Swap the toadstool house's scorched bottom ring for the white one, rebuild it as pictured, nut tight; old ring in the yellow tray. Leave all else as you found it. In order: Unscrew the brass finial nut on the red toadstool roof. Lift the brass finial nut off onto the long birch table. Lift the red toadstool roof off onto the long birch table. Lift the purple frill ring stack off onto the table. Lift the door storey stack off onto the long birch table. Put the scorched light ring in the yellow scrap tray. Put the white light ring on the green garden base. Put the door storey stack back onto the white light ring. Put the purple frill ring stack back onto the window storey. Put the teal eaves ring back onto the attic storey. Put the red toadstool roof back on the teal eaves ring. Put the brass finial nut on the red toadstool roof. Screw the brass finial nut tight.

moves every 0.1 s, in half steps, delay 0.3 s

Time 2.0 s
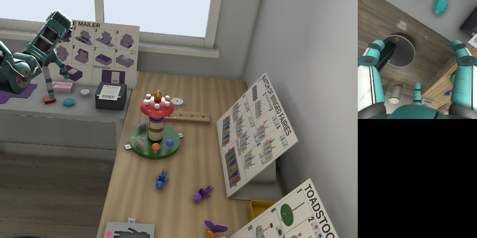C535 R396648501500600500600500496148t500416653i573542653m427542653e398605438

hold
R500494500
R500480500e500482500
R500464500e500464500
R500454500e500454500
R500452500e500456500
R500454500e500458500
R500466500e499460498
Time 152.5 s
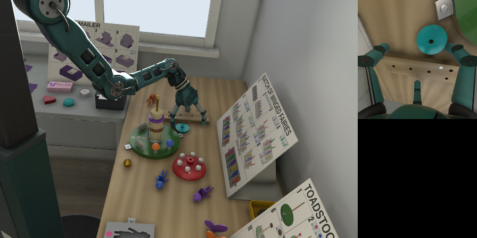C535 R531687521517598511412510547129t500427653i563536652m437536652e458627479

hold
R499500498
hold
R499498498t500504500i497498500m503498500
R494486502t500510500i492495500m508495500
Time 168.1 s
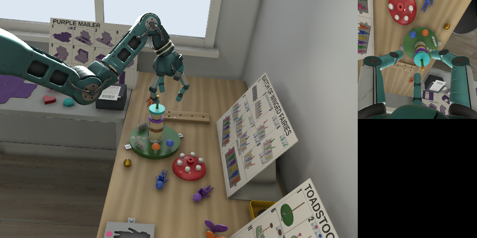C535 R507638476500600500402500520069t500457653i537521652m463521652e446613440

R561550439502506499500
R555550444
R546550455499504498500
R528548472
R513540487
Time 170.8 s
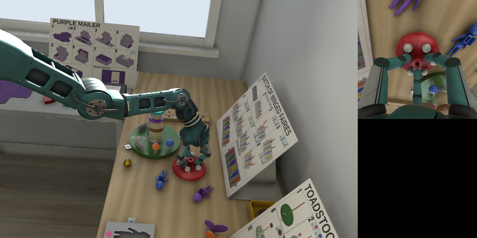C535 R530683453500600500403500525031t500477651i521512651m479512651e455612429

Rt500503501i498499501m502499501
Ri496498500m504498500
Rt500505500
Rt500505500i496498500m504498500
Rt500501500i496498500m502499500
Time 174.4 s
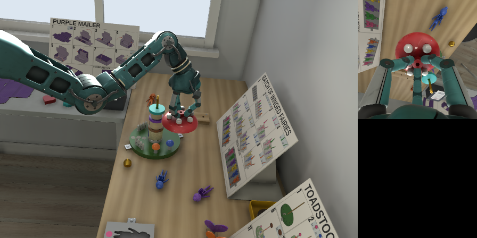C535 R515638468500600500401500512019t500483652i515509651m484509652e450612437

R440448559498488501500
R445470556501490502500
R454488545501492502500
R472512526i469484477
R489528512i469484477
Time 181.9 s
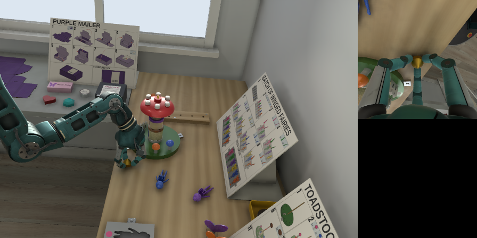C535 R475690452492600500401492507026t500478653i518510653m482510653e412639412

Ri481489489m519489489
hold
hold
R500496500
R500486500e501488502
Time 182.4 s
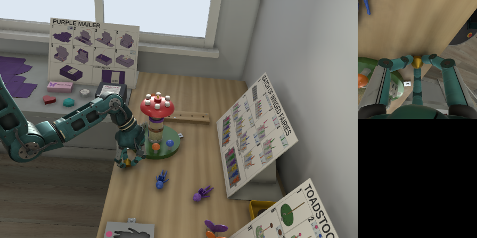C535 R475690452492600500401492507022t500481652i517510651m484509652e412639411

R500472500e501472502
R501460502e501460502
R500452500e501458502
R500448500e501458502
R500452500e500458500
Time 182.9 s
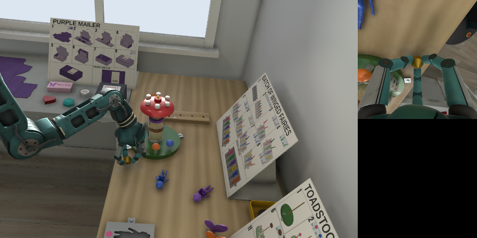C535 R475686452492600500401492507022t500481652i517510651m484509652e412637412

R500458500e500458500
R500460500e500458500
R500456500e500458500
R500456500e500458500
R500458500e500458500
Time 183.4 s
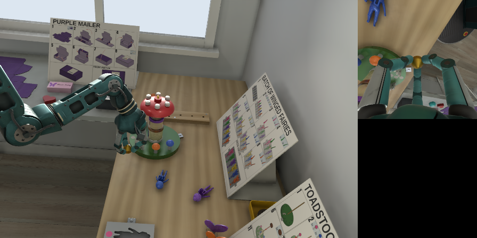C535 R475672452492600500401492507022t500481652i517510651m484509652e412623412

R499460498e500458500
R500458500e500458500
R500460500e500458500
R500462500e500458500
R500468500e499458498
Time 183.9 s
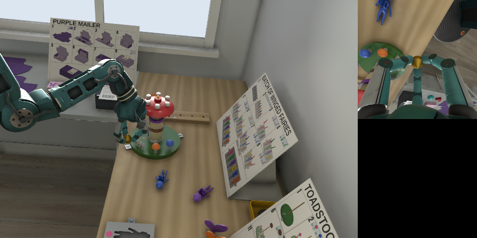C535 R475661452492600500401492507022t500481652i517510651m484509652e412612412

R500480500e499472498
hold
hold
hold
hold
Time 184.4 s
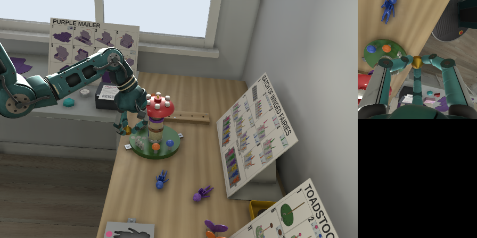C535 R475654452492600500401492507022t500481652i517510651m484509652e412603412

R507482512500494500500
R516462526500486500500
R526440541500478500500
R535428552500472500500
R541426562501468502500
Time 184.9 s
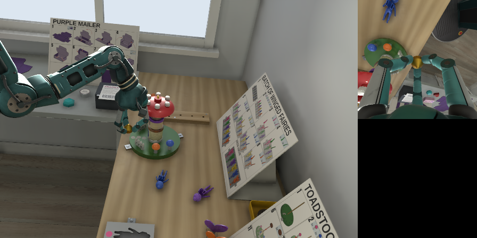C535 R476650455492600500400492502022t500481652i517510651m484509652e414603414

R542434567501466502500
R547444573500468500500
R551458577500470500500i482488490m518489490
R548474577500474500500
R543490568502478499500
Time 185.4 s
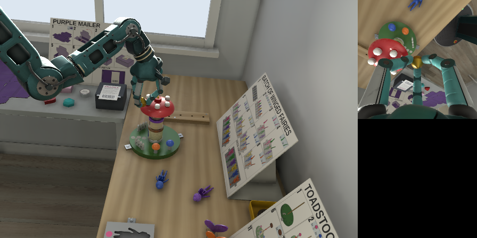C535 R486634469491600498403491476022t500481652i517510651m484509652e425597424

R530510546502484499500
R515526521502492499500
R504532507
R500528500i482488490m518489490
R499522498i482488490m518489490
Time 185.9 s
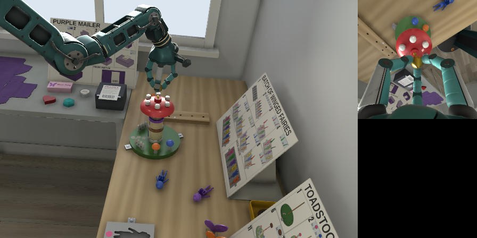C535 R497633486492600495410491457022t500481652i517510652m484509652e438585437

R500516500i482488490m518489490
R500510500i482488490m518489490
Ri482488489m518489490
Ri482488489
Ri482488489
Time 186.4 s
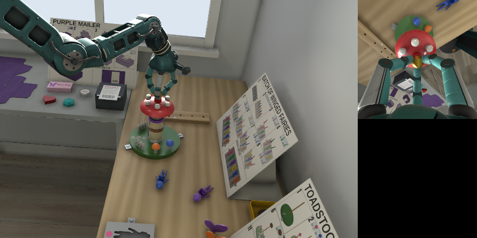C535 R497638486492600496410491457022t500481651i517510652m483510652e437586437

R501500502500504500500
R500500500500520500500
R500502500500544500500
R502502499501570502500
R500502497501592502500
R500502497498602501500
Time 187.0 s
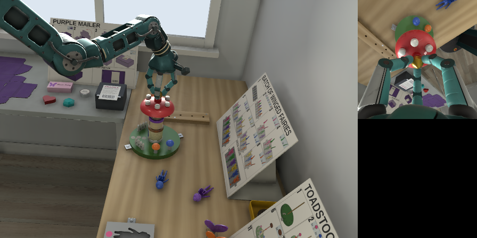C535 R497638486492600497406492467022t500481651i517510652m483510652e437586437

R499502498498602501500
R499502498498602501500
R497502497500604500500
R497502497500604500500
R497502497498600501500
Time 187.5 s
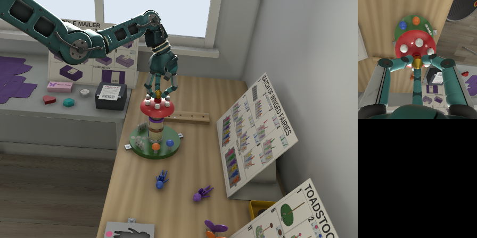C535 R497638486492600505414491550022t500481651i517510652m483510652e441577445

R497500497500582503500
R497502497501560502500
R497502497501532502500
hold
hold
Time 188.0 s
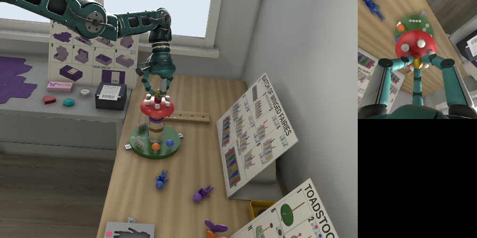C535 R497638486499600509481491598022t500481651i517510652m483510652e450562453

R499498498500500500500
hold
Ri482489489m519488488
hold
R499500498t500512495i485490492m517490491
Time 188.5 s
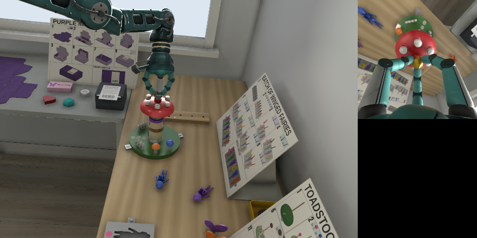C535 R497638486500600509491491599022t500481651i517510652m483510652e451560453

Rt500505498i493496497m507496497
R499502498t500499500i501500500m499500500
R499502498505488503500t500499500
R500502500513474503500t500498500i501501500m499501500
R500500500515464503500t500498500i502501500m499501500
R501498502510444502500t500495500i504502500m497502500
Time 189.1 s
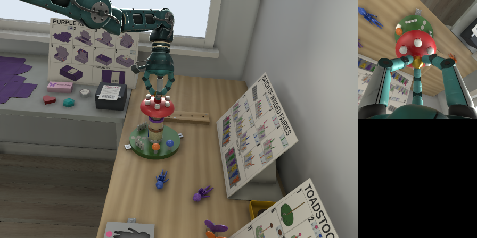C535 R497638486499600509490491599025t500480652i518510652m481511653e450562452

R504500502504422502500t500494500i505503500m495503499
R501500502502412499500
R501500502502412499500m498501500
R501500502500410500500
R501500502499414498500t500499501
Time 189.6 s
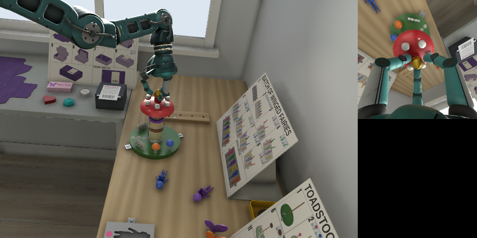C535 R497638486490598515450483585034t500475652i522512652m478513652e446572447

R500500500500430497500
R501500502502450499500
R500500500500474500500
R500500500500492500500
hold
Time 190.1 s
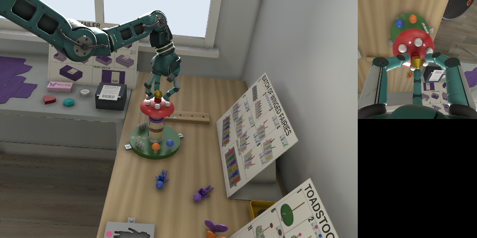C535 R497638486483599503404483522039t500472653i524514652m476514652e442580442

hold
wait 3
R497502500
hold
R500500500
hold
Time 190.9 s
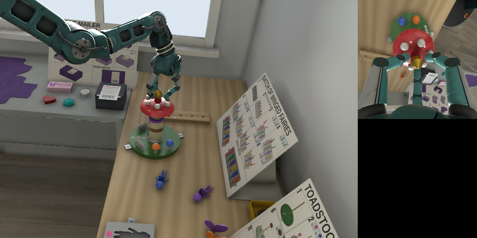C535 R497638486483599502403483515039t500472653i524514652m476514652e441580442

hold
Rt500506500i496498500m504498500
hold
Rt500506500m504498500
Rt500506500i496498500m504498500
Rt500501499i496498500m504498500
Rt500500499i496498500m504498500
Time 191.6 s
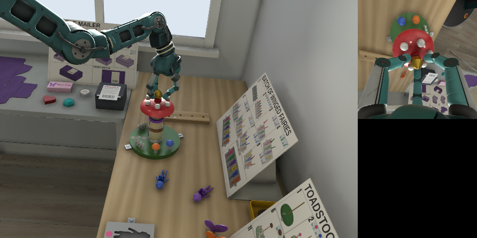C535 R497638486483599502403483515032t500476653i521512652m478512652e442580442

Ri499499500m501500500
Rt500512496i489494495m512493494
Rt500523490i478487486m523486485
Rt500529485i470482478m531482477
R499500498500510500500
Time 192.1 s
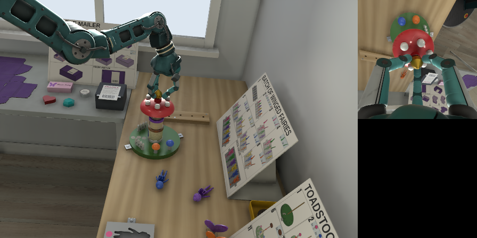C535 R497638486483599502403483515025t500478652i517510652m482510653e442580442

R497498500500532500500
R497498500501560502500t500526485
R497498497501586502500
R496498498501602502500
R496498498498606501500
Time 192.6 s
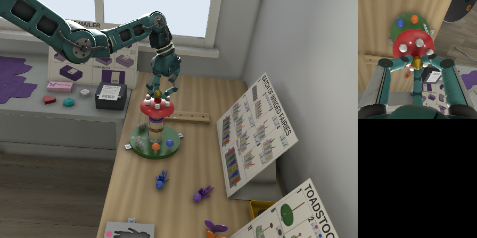C535 R497638486484599506409483537022t500480652i516509651m483510652e442579443

R496498498500606503500
R496498498501606502500
R496498498501606502500
R494498499501608502500
R496498501501608502500
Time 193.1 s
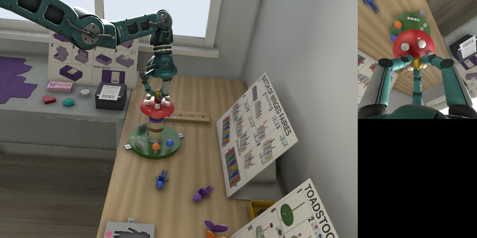C535 R497638486496598517479483596021t500481652i516509651m483510652e447570448

R496498501501606502500
R496498501501606502500
R496498501501606502500
R496498501501606502500
R496498501500606500500
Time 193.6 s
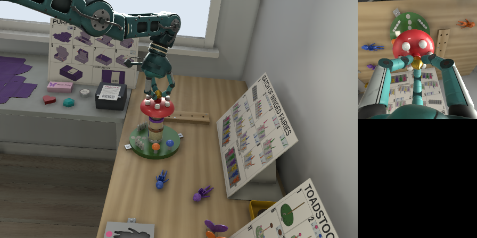C535 R497638486512598512569482570021t500481652i516509652m483510652e453562449

R498498501502606499500
R498498501502608499500
R498498501502608499500
R498498501502608499500
R498498501502608499500
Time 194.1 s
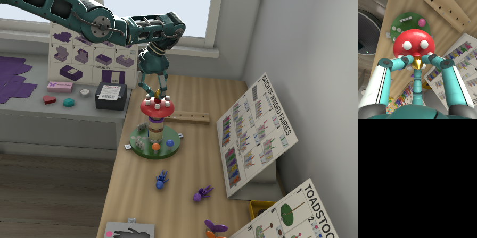C535 R497638486517598496597483481021t500481652i516509652m483510652e453568444

R498498501502608499500
R498498501502608499500
R499498498500608497500
R499498498500606497500
R499498498500606497500
